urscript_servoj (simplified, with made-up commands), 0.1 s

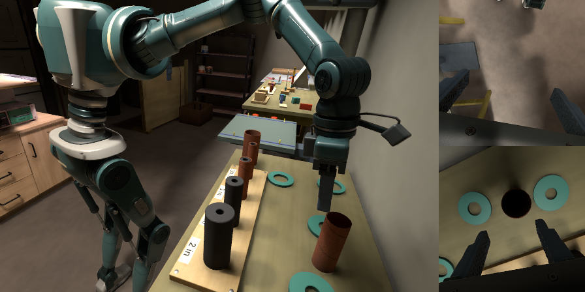R joints 133 53 91 81 61 56 -46, 41 -747 156, 1 -13 -99, -99 -14 0, 62. L joints 97 27 -83 120 -80 96 -86, 334 54 242, 0 0 -100, 0 100 0, 110. Torso joints 465. Base. Camera -367 -781 408, 74 52 -43, 59 -80 6
right: servoj([2.3233, 0.9202, 1.5861, 1.4104, 1.0718, 0.9689, -0.7952])
right: rq_move(110)
left: servoj([1.6857, 0.4752, -1.4427, 2.0904, -1.3916, 1.6743, -1.5096])
left: rq_move(0)
set_torso([0.465])
set_base([0.000, 0.000, 0.0000])

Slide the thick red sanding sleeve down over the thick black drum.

right: servoj([2.3111, 1.0122, 1.5823, 1.2572, 1.0600, 1.0054, -0.7438])
left: servoj([1.6853, 0.4748, -1.4435, 2.0895, -1.3922, 1.6747, -1.5100])
set_base([0.000, 0.000, -0.0002])
